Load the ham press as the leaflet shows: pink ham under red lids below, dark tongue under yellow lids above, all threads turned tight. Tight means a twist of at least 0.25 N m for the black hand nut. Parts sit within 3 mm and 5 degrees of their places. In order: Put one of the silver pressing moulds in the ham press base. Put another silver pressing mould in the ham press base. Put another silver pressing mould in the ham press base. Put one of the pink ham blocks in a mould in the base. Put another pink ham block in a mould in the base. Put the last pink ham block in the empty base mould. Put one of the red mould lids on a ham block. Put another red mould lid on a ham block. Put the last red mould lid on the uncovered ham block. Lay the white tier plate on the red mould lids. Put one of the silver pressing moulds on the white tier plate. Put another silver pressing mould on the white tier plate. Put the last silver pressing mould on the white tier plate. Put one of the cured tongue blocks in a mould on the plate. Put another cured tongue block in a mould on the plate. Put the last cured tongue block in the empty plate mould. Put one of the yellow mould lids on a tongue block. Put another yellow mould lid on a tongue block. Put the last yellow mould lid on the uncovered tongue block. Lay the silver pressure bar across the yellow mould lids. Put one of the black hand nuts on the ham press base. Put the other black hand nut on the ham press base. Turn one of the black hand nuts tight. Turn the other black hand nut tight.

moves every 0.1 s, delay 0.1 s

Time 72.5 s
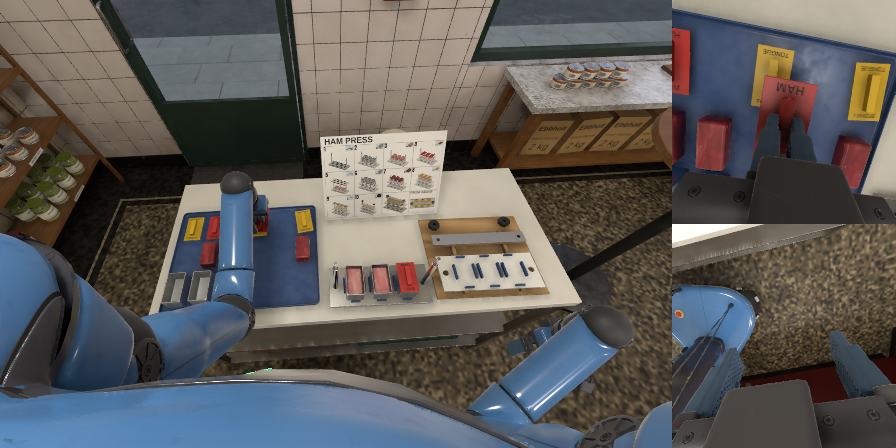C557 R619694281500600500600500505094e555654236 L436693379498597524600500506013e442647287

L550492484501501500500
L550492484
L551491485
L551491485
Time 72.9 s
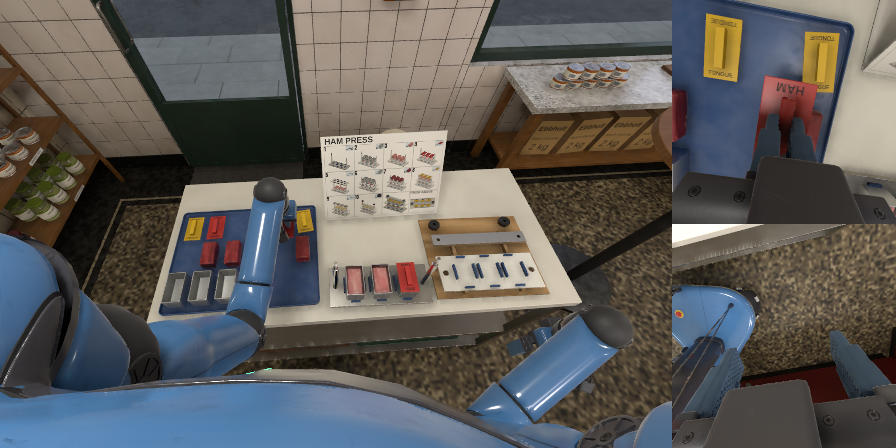C557 R619694281500600500600500505094e555654236 L459690372498597525600501505013e448650280

L550492484
L550493483
L549496481500501499500
L549499480
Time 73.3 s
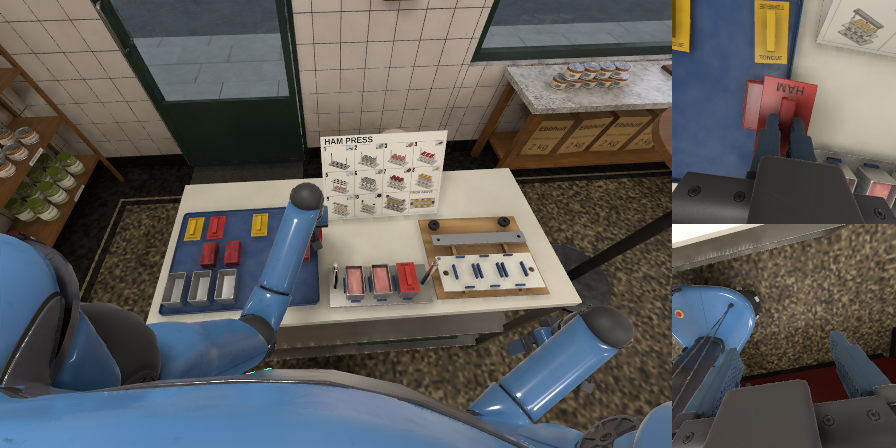C557 R619694281500600500600500505094e555654236 L481686364498597525600501505013e454650278

L548502477
L547504476
L545507474
L544510473
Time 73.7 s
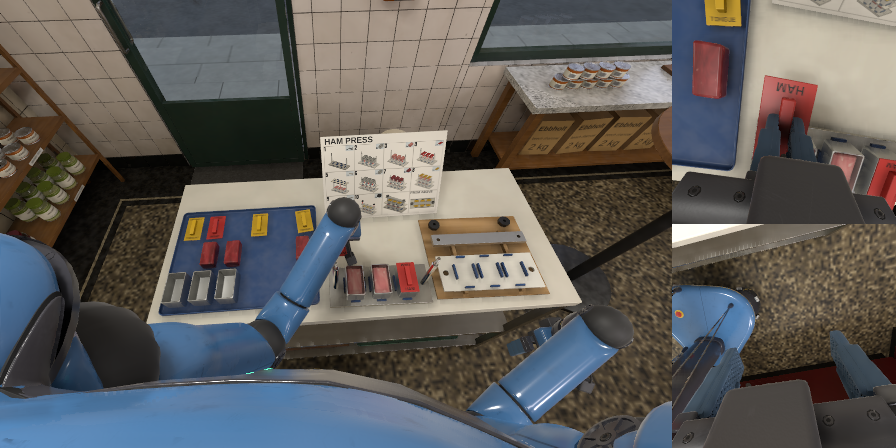C557 R619694281500600500600500505094e555654236 L503688354498597526600500505013e459650275

L542512471
L541514471
L537515472
L532515474
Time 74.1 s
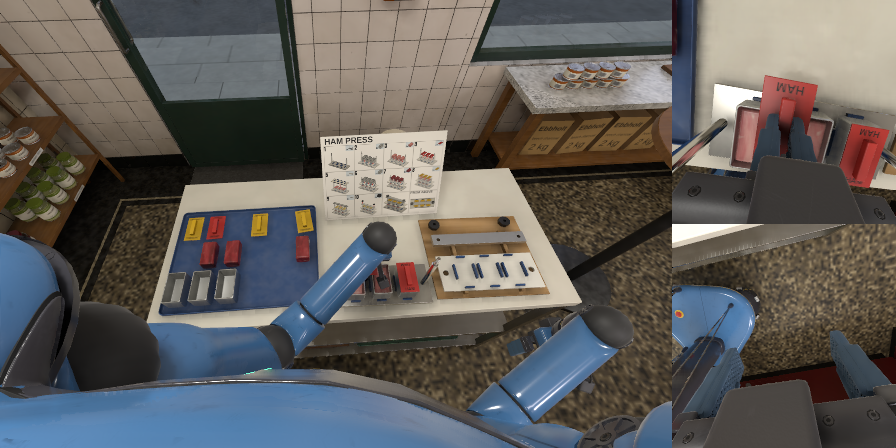C557 R619694281500600500600500505094e555654236 L521694341498597526600500505013e464650272

L523512480
L514508487
L508504493
L504502496
